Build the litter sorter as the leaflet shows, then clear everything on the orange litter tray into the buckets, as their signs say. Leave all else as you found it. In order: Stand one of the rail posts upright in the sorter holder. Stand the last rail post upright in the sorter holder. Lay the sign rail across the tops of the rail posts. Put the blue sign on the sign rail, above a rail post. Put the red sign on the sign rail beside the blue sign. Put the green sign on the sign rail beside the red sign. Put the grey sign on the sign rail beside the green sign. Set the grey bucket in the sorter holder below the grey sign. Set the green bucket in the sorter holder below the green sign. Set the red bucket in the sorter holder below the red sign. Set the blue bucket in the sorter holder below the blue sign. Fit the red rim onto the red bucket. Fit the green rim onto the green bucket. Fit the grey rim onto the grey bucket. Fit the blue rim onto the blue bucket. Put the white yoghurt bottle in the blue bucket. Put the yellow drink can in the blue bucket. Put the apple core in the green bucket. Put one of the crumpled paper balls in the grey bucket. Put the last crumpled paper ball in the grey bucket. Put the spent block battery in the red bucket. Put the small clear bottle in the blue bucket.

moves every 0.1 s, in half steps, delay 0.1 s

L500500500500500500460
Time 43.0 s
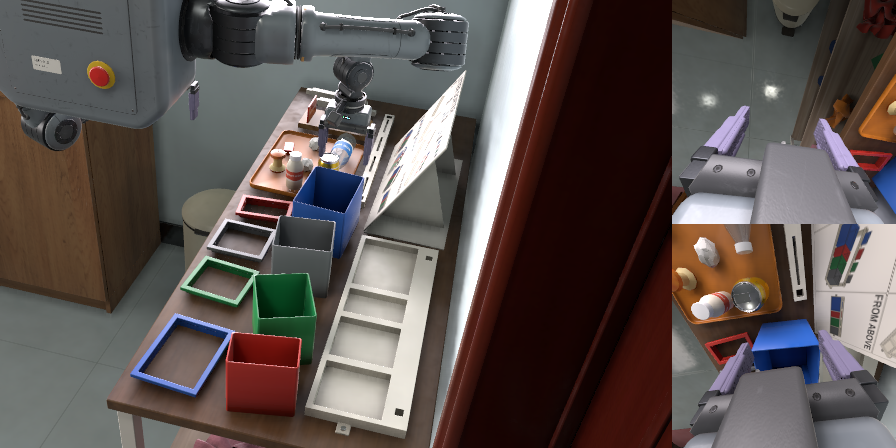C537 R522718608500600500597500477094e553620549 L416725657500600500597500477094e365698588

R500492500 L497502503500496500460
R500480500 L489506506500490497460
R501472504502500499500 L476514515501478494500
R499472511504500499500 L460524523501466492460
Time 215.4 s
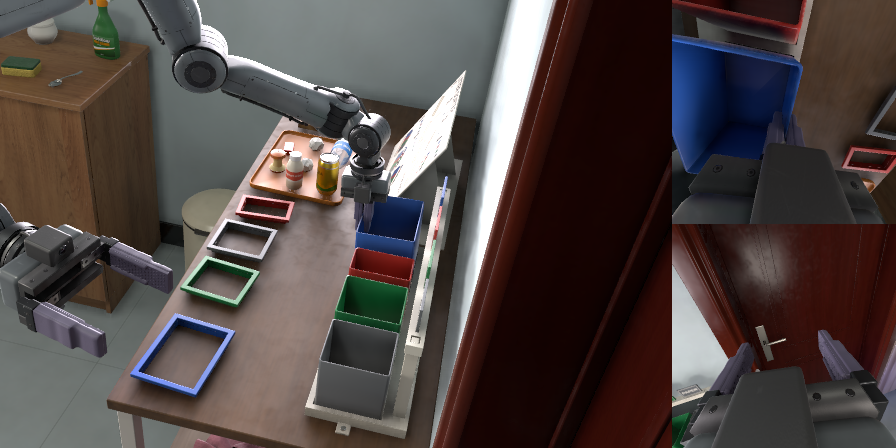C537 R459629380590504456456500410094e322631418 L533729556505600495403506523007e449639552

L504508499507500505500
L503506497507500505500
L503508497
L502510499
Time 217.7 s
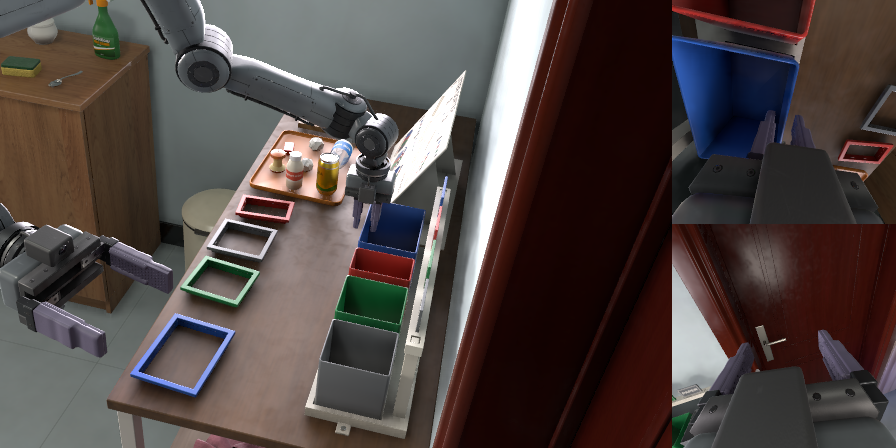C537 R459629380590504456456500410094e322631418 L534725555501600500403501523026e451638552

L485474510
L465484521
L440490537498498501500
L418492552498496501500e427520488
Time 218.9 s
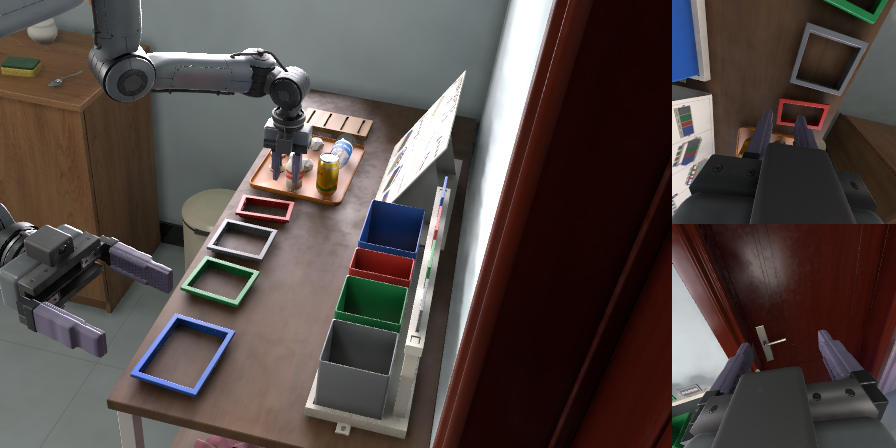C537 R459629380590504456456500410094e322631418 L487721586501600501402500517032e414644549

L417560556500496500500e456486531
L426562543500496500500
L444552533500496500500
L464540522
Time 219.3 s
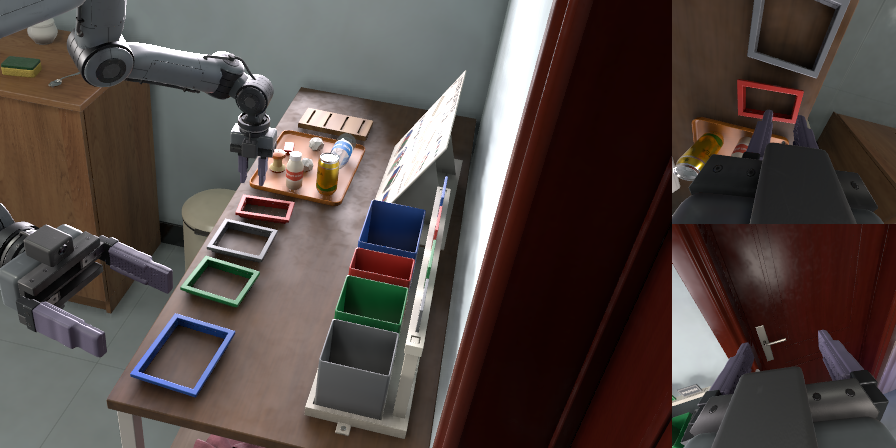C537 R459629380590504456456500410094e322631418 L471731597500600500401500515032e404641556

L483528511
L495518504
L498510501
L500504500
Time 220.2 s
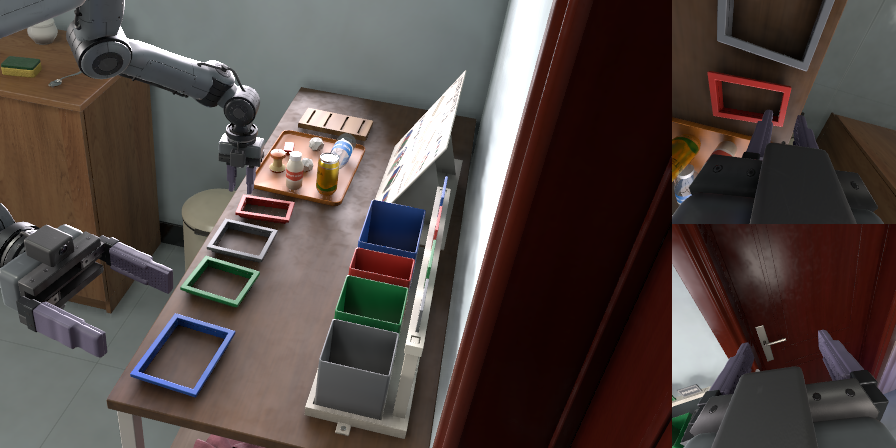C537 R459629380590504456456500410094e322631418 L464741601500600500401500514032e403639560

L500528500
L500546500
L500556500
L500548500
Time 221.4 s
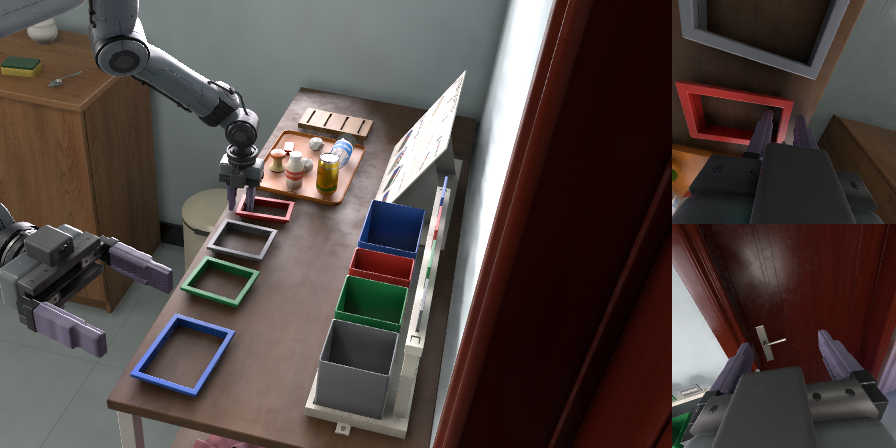C537 R459629380590504456456500410094e322631418 L464754601499600501401499514032e411639564

L500500500
hold
hold
hold
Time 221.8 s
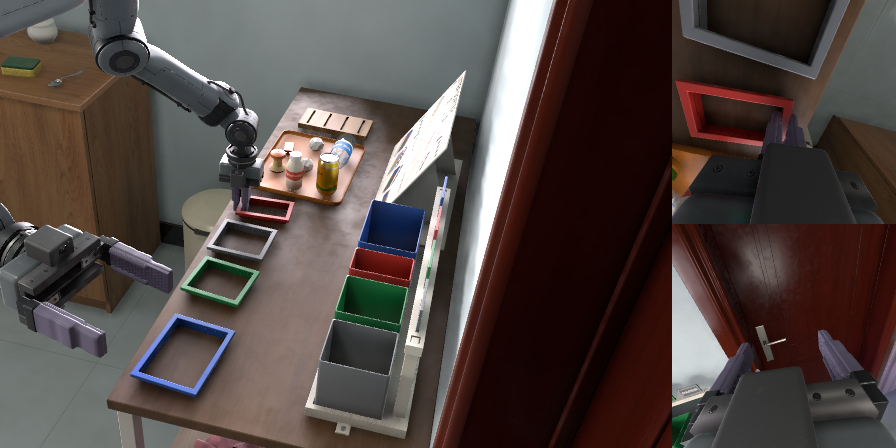C537 R459629380590504456456500410094e322631418 L464754601500600500401500514010e411639564

L500498500
L500484500e488502489
L500472500
L497468500
L500468500
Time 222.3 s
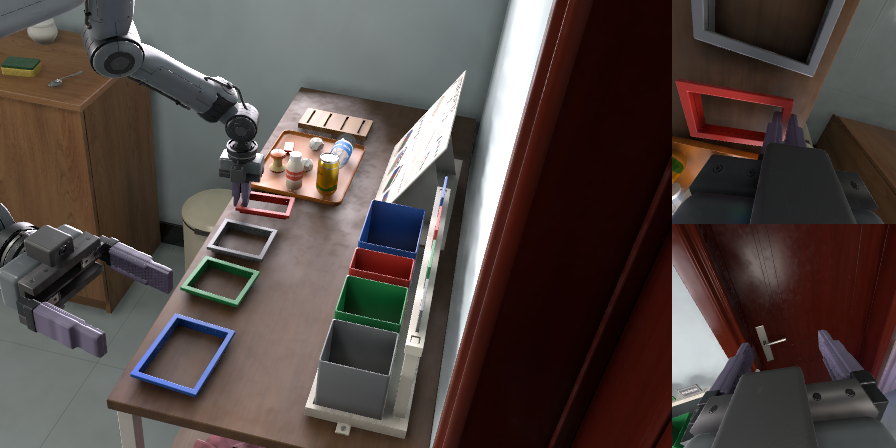C537 R459629380590504456456500410094e322631418 L464750601500600501401500514010e408640563

L500480500
hold
hold
hold
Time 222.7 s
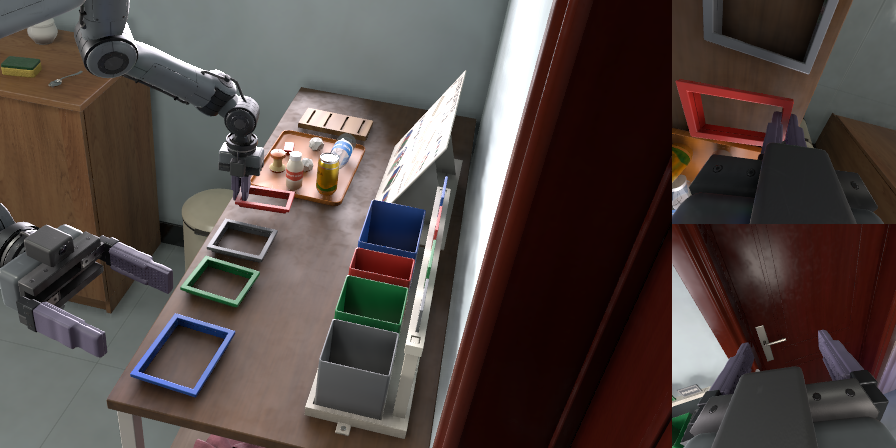C537 R459629380590504456456500410094e322631418 L464747601500600500401499514010e406639562

L506490492
L511480478
L520472452499502498500
L531468425
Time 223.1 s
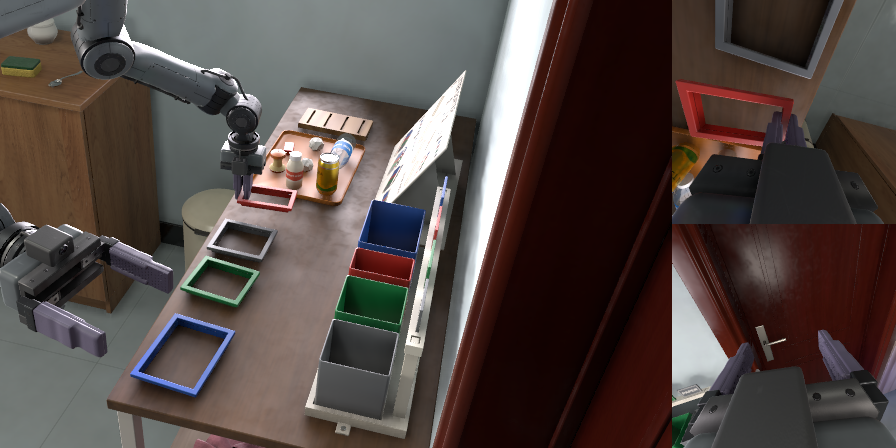C537 R459629380590504456456500410094e322631418 L466744598500600501401500514010e405640560

L543464402497502500500e490510444
L549462389496504498500e494510440
L546460386496504498500
L543454389494502499500
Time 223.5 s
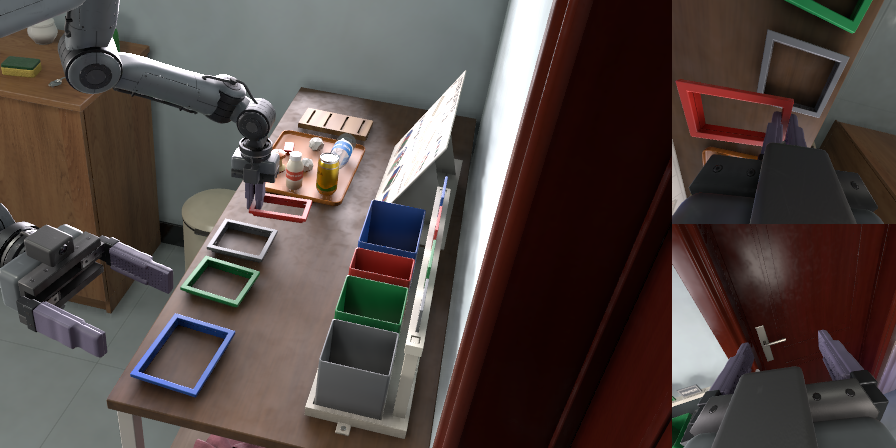C537 R459629380590504456456500410094e322631418 L475735576501600499401501517010e402641549

L540446391494502499500
L541442393496504498500
L551444398496504498500
L567446405494504499500
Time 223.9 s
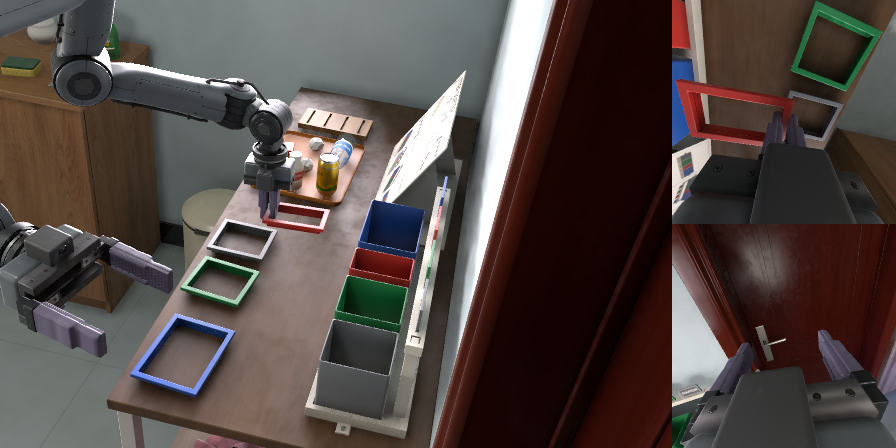C537 R459629380590504456456500410094e322631418 L484723552502600495402503519010e401642539

L586452416
L598460427497502500500
L605468436497504500500
L609476440496504498500
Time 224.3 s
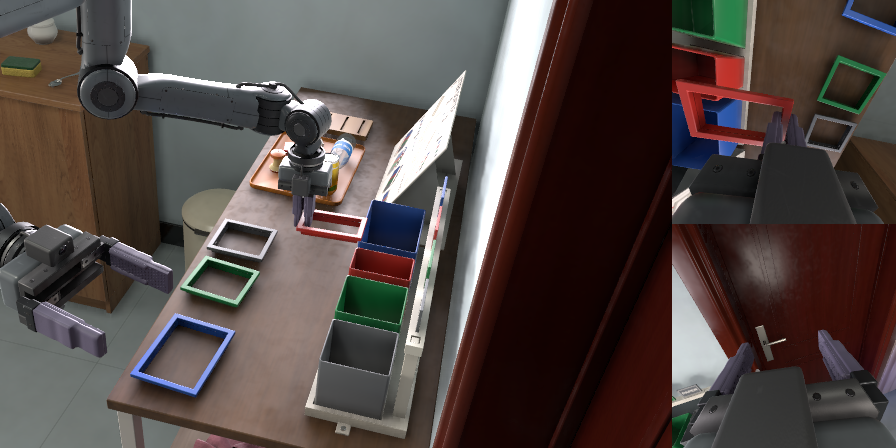C537 R459629380590504456456500410094e322631418 L503713534502600493402503521010e413645533

L603492446
L587510454
L557526471499502498500
L530532486
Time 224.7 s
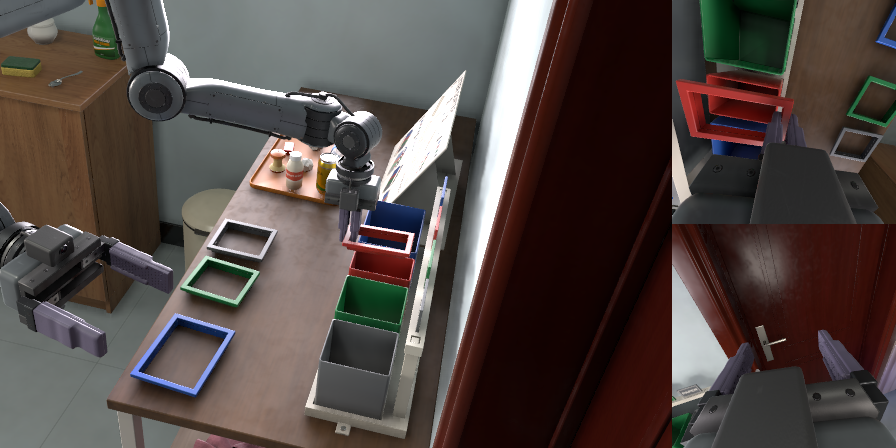C537 R459629380590504456456500410094e322631418 L524713523502600491403504522010e434644533

L509528495
L502518499
L498510501
L498506501e495502494
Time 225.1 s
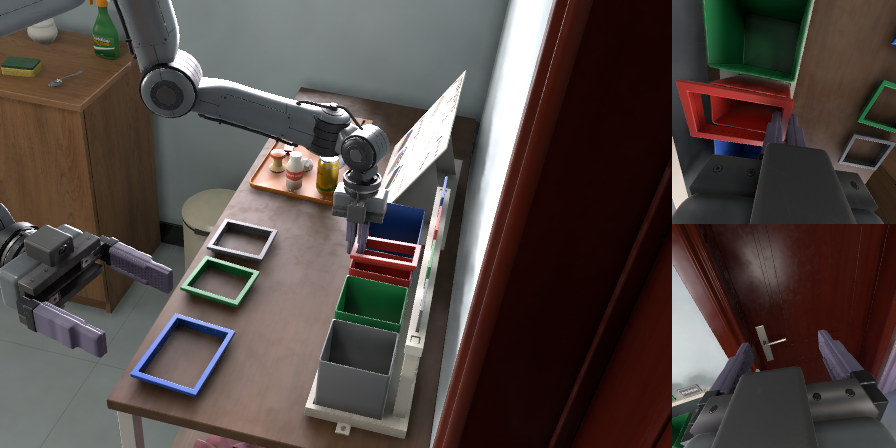C537 R459629380590504456456500410094e322631418 L527718522503600491403505523010e439643535

Le496502493
hold
L500500500500500500500
hold
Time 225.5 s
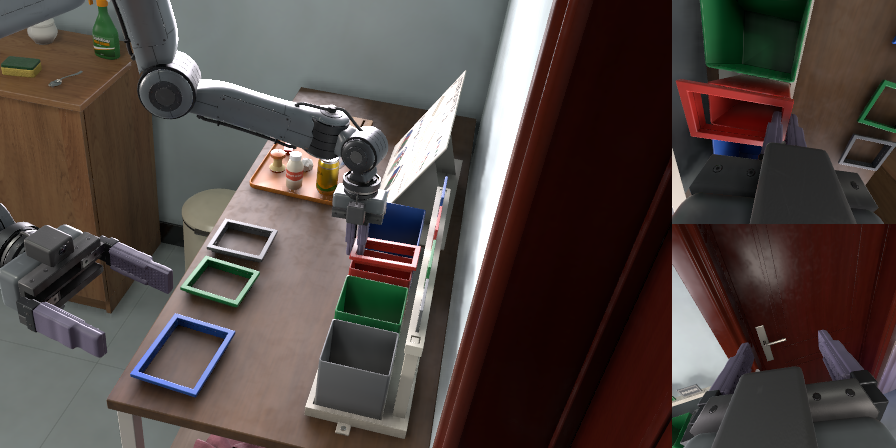C537 R459629380590504456456500410094e322631418 L527719522503600491403505523010e439643535

hold
hold
L500504500
L500510500497500500500
L500512500
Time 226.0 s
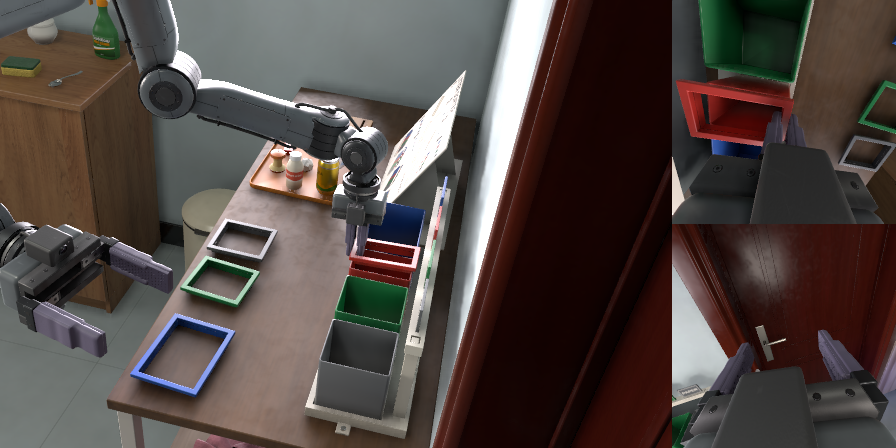C537 R459629380590504456456500410094e322631418 L527720522502599490403505523010e439643535

L498510501
L498506507
L493504511503500500500
L496504508507500502500
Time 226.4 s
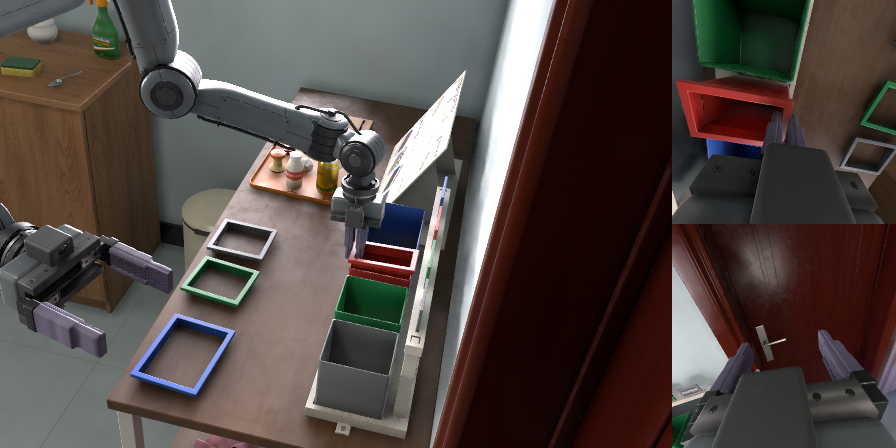C537 R459629380590504456456500410094e322631418 L526722523502599489403505523010e439643535

L498506501510500502500
L502506499513498503500
L500506500514498504500
L502508499
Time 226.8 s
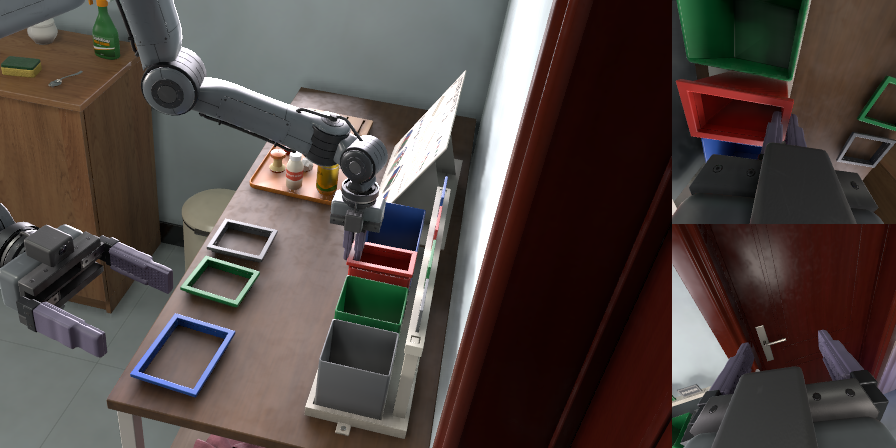C537 R459629380590504456456500410094e322631418 L526723523500600498403501522010e440643538

L502512496
L502508496
L502502499
hold
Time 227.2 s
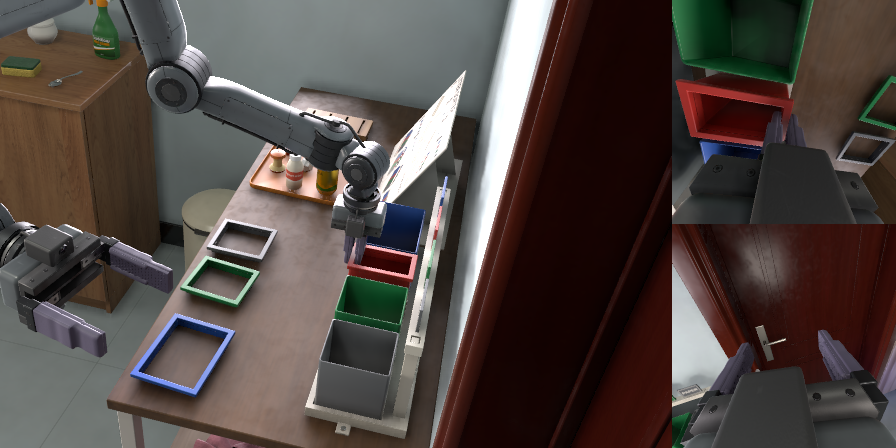C537 R459629380590504456456500410094e322631418 L526724522500600500402500522010e442643539

hold
L500502500500500500520
hold
hold
hold
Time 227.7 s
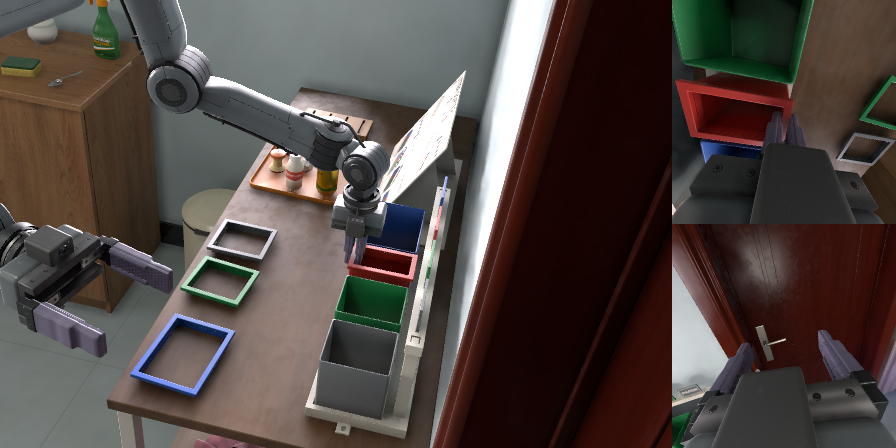C537 R459629380590504456456500410094e322631418 L526724522500600500403500522010e442643539

hold
hold
L500498500
L499486498
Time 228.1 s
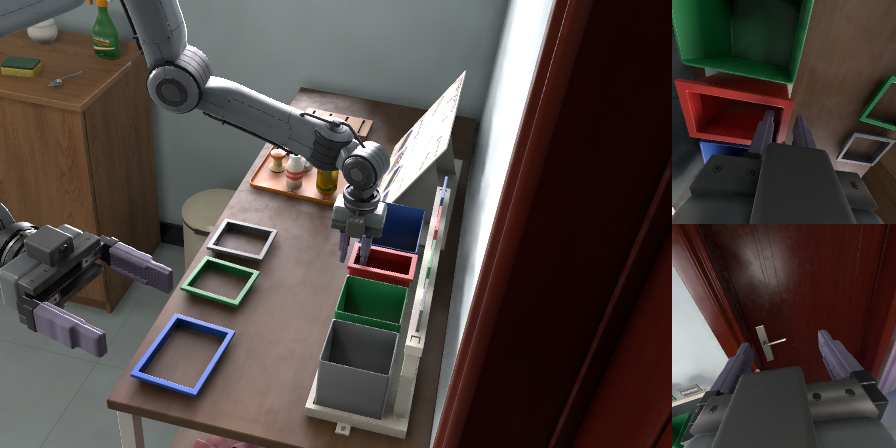C537 R459629380590504456456500410094e322631418 L526725523500600500402500522030e442643539

L499474498
L500464500
L497462503
L483472514
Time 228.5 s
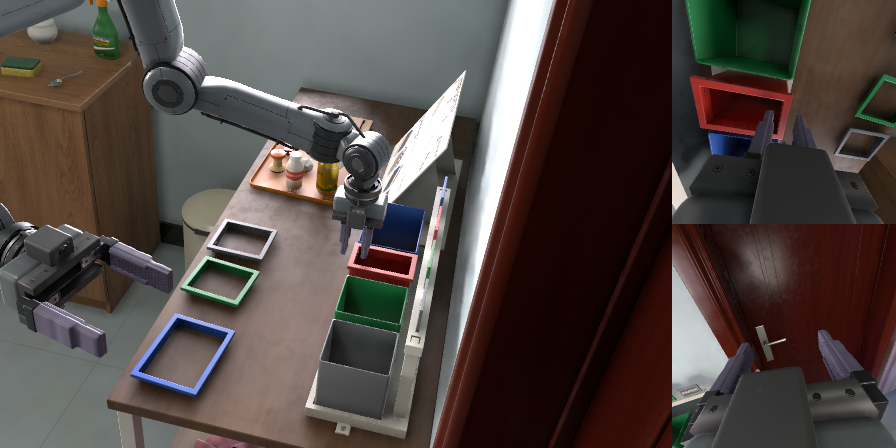C537 R459629380590504456456500410094e322631418 L526719522500600500403500522030e441643538

L463482528500502500500
L439486548
L417486563500504500500
L406490575
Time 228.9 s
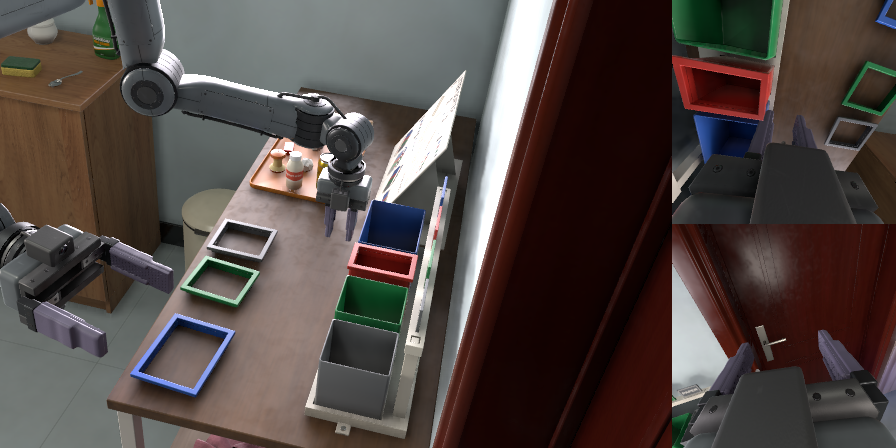C537 R459629380590504456456500410094e322631418 L516714530500600500403500523030e431645538

L402496579501502502503
L399508579501504502500
L400524573
L403544568500504500500
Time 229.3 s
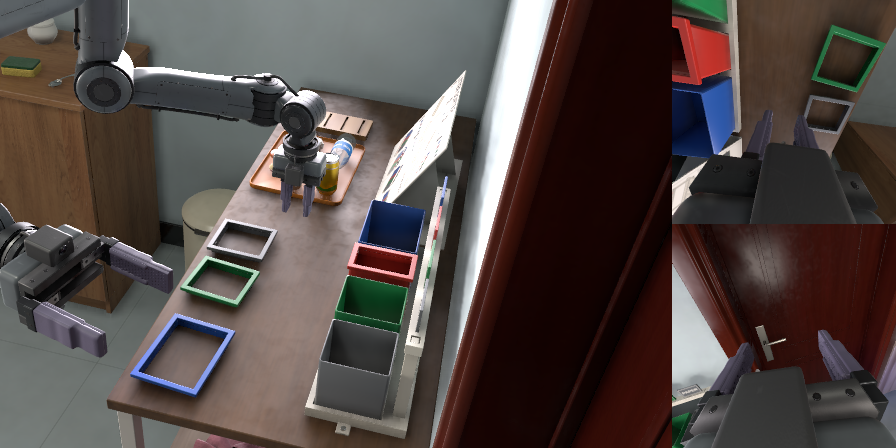C537 R459629380590504456456500410094e322631418 L494714547500600500403500526033e410644537

L407560557500504500500e431482523
L405568532500504500500
L402568504500504500500
L401556468500504500500
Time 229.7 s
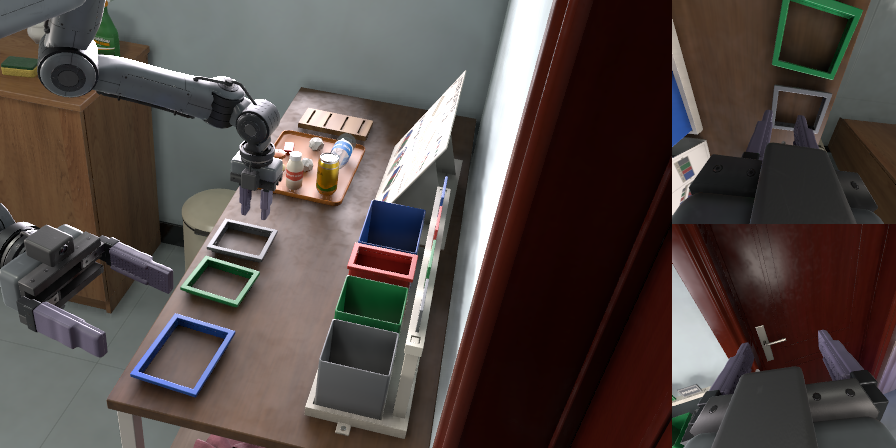C537 R459629380590504456456500410094e322631418 L473727557500600500404500529033e394640542

L406540437500504500500e428462526
L415530423e440464519
L427526425500502500500e457470517
L447522445e475482513
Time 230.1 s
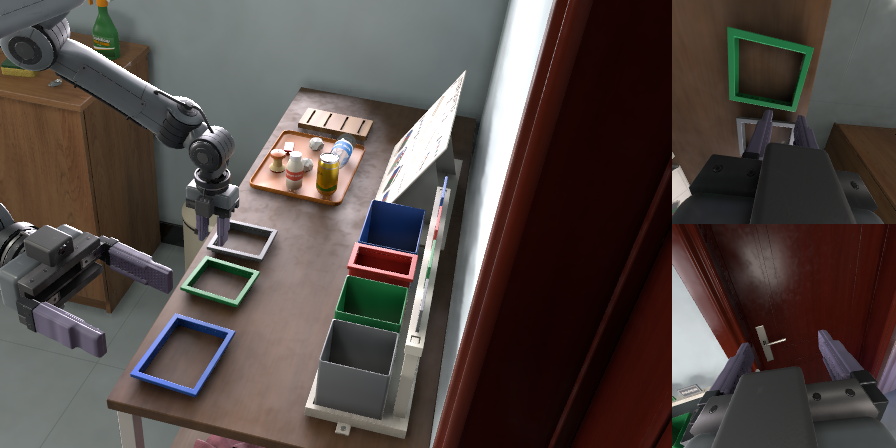C537 R459629380590504456456500410094e322631418 L453736543500600500405500531033e379632549

L468518464500502500500e488492507
L486516483
L495512494
L502508499
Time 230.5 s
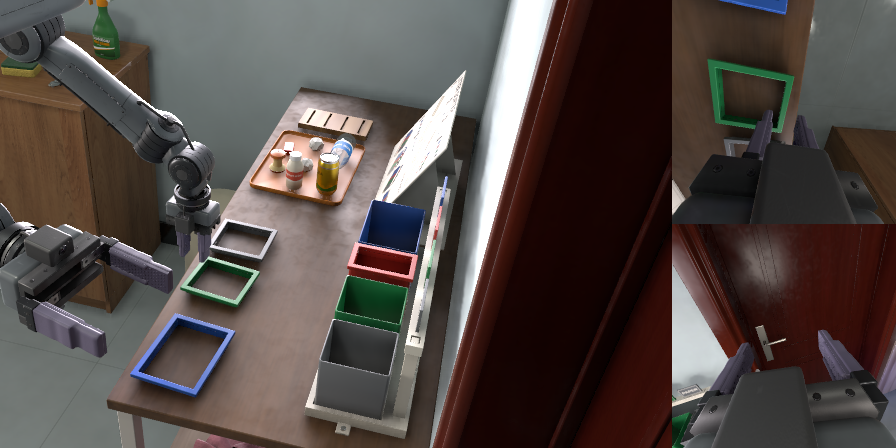C537 R459629380590504456456500410094e322632418 L446740537500600500405500533033e376630551

hold
L500502500
hold
hold
hold
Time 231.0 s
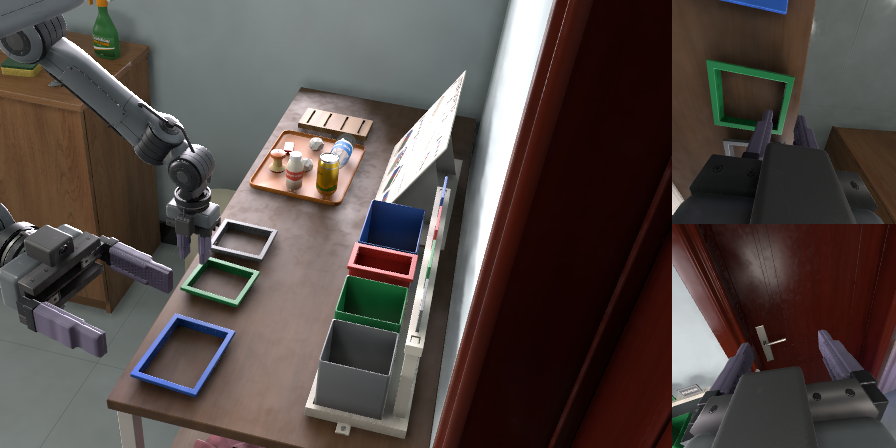C537 R459629380590504456456500410094e322632418 L447741537500600500405500532033e377631551

L498512501
L498526501
L500544500
L500556500500502500500
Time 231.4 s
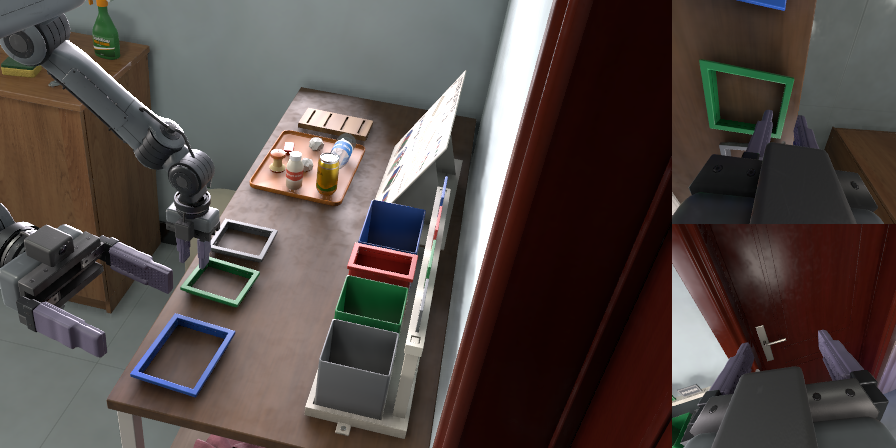C537 R459629380590504456456500410094e322632418 L446745537500600500405500532033e378631551

L500548500
L501532502
L500516500
hold
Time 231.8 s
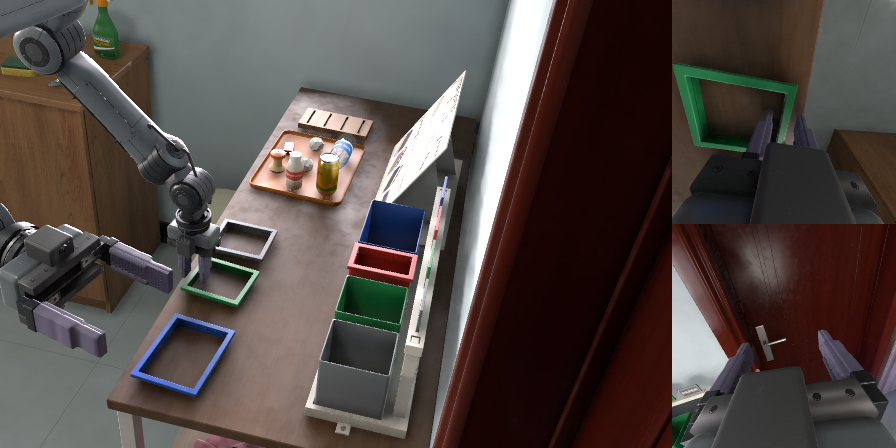C537 R459629380590504456456500410094e322632418 L446755537500600500406499533033e384635551

hold
L498500501502500499467
hold
L500500500500500500500
hold
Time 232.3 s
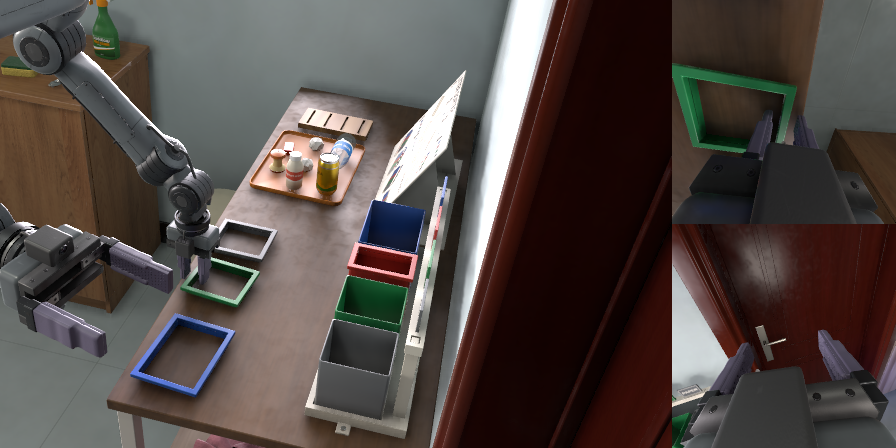C537 R459629380590504456456500410094e322632418 L446755537500600501406500533033e384635551

hold
hold
hold
hold
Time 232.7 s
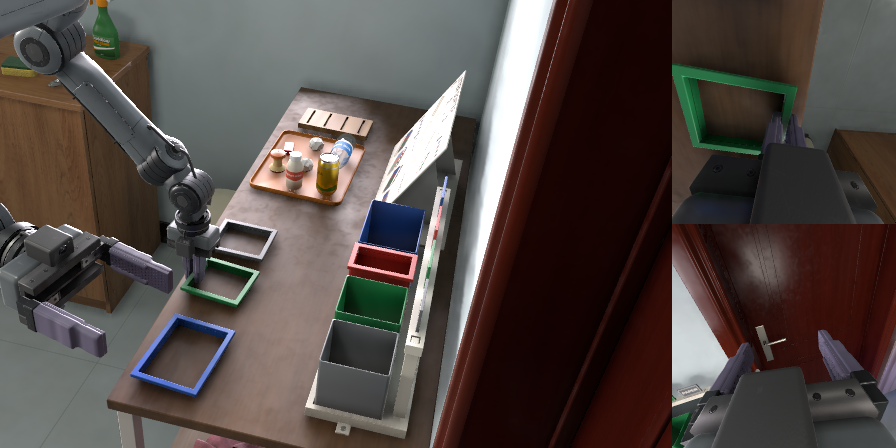C537 R459629380590504456456500410094e322632418 L446755537500600501406500533010e385635551

L500496500
L500486500e489494493
L500472500
L500466500
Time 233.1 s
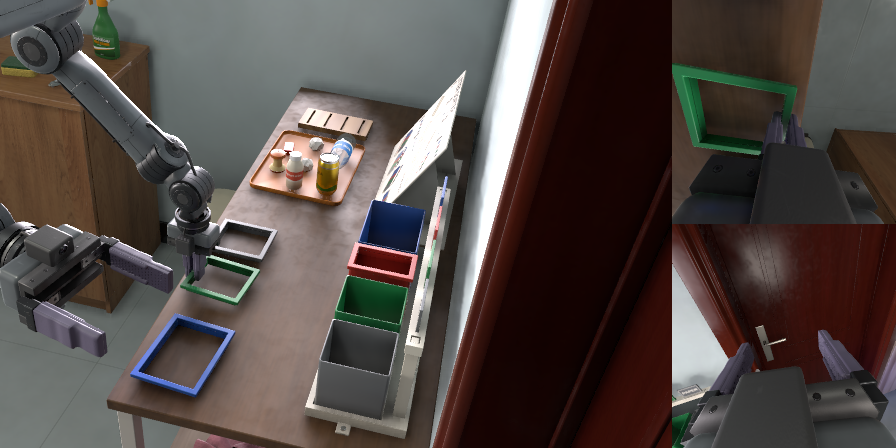C537 R459629380590504456456500410094e322631418 L446752537500600501406500533010e384634550

L500468500
L500482500
hold
hold
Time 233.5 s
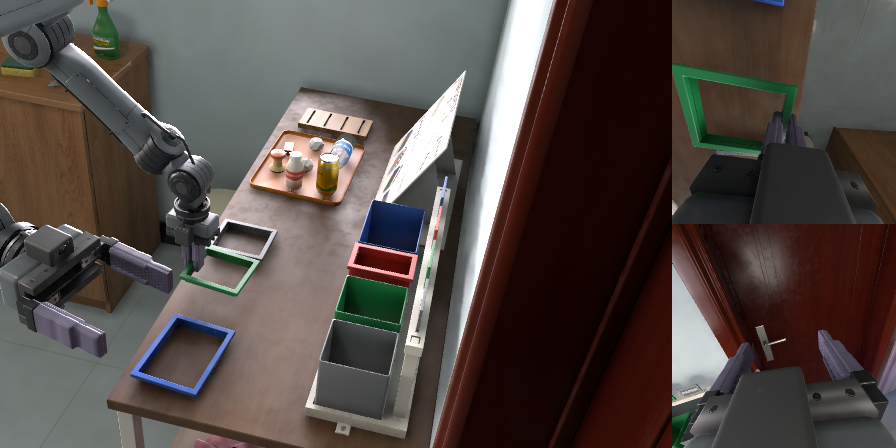C537 R459629380590504456456500410094e322631418 L446747537500600501406500533010e380632551

L506490495
L515476487
L534464472499498498500
L552452457497496500500
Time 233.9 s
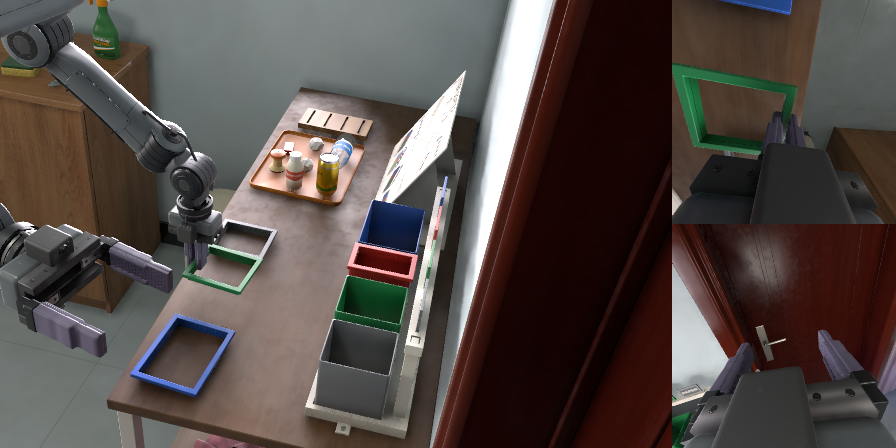C537 R459629380590504456456500410094e322631418 L448744535500600501406500533010e380632551

L567442439497496500500
L573436429496496498500e529520476
L571432426496494498500e533522478
L568432423e543522485
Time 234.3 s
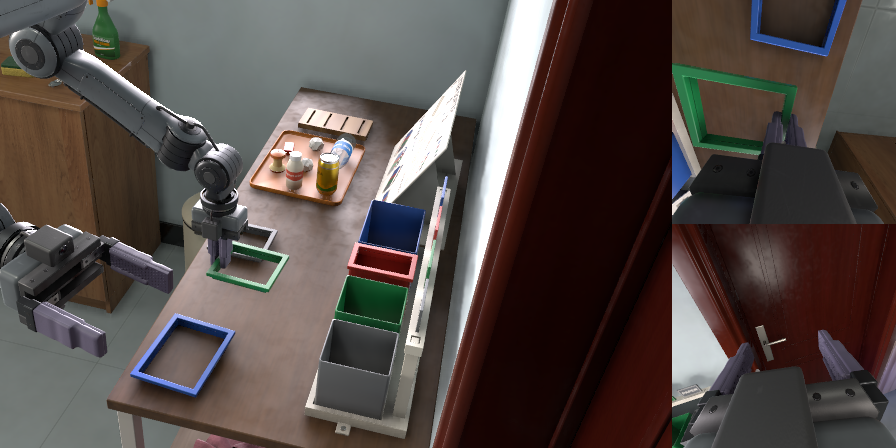C537 R459629380590504456456500410094e322631418 L463730521501600498405502530010e384635547

L575438425499496498500
L585446430496496498500
L598462442497496500500
L609476453497496500500
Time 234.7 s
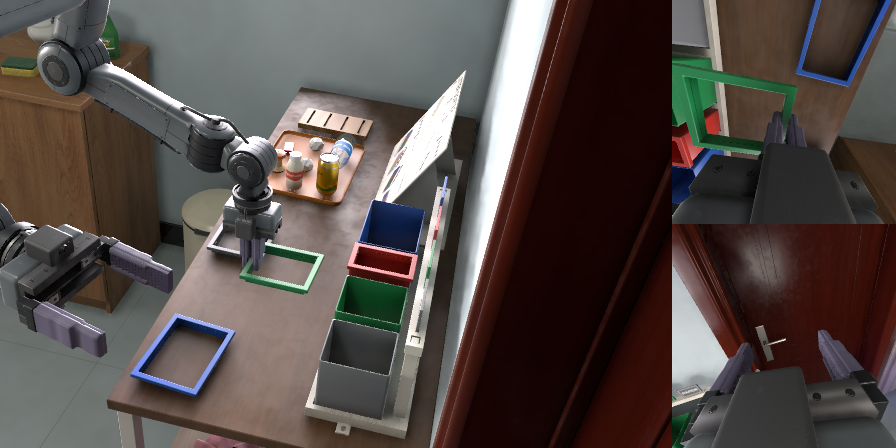C537 R459629380590504456456500410094e322631418 L481718505502600496404503527010e396641543

L620488466
L619496474497498497500
L611500480497496497500
L595504483
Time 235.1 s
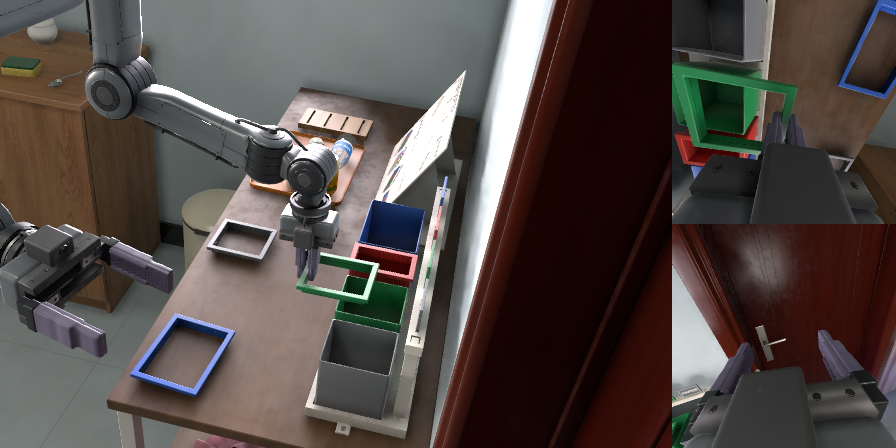C537 R459629380590504456456500410094e322631418 L507716498503600495403504524010e419645533

L571508488
L543510493499498498500
L519512497
L504512499
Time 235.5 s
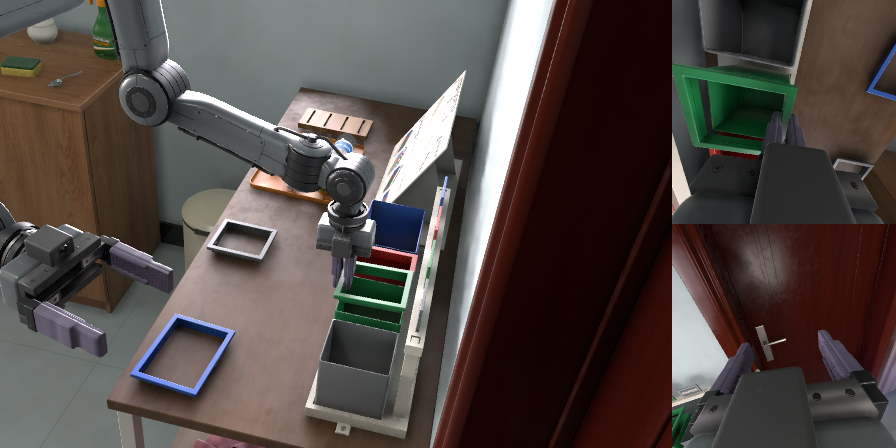C537 R459629380590504456456500410094e322631418 L520717496503600494403505523010e434644527

L500508500
hold
L500500500
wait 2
L500506500
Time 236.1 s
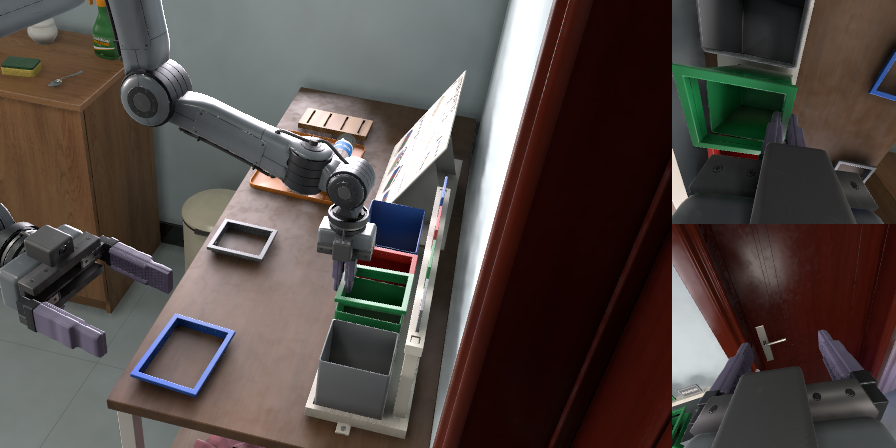C537 R459629380590504456456500410094e322631418 L520719496503600494403505523010e435644527

L502510499
L502510499
L501510502
L497508505
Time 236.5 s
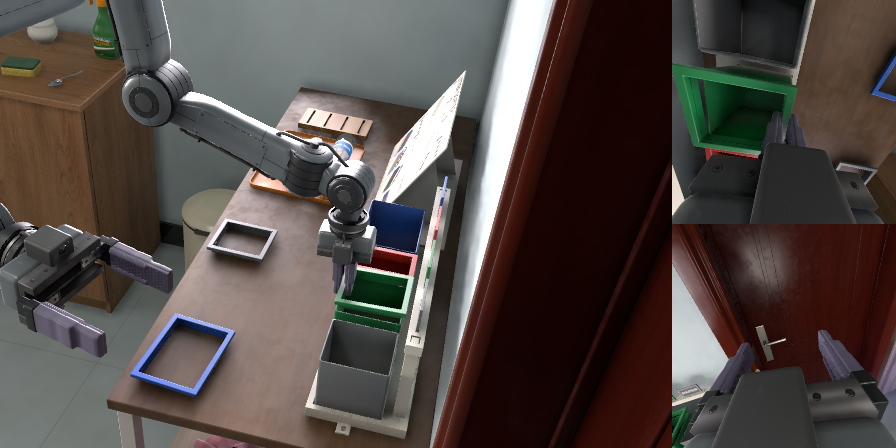C537 R459629380590504456456500410094e322631418 L521721496503600494403505523010e435644527

L493504511
L495504507504500502500
L498506501508500504500
L502506499509500505500
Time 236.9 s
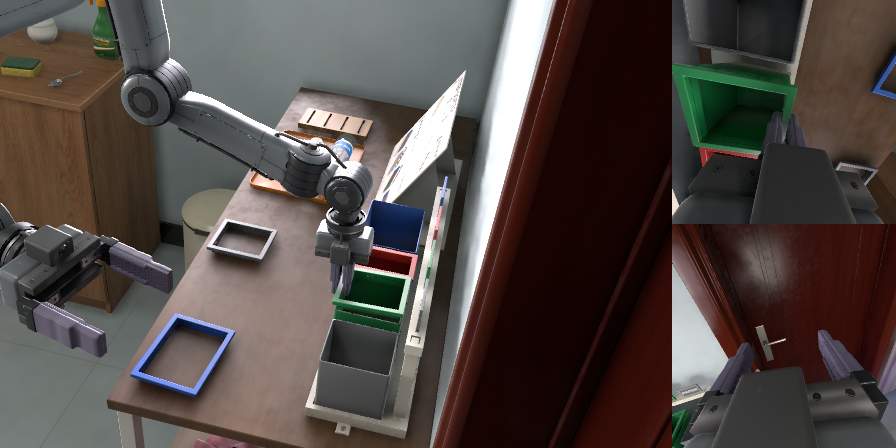C537 R459629380590504456456500410094e322631418 L520722497503600495403504523010e435644528

L501506502508500504500
L502510499505500503500
L502512496
hold
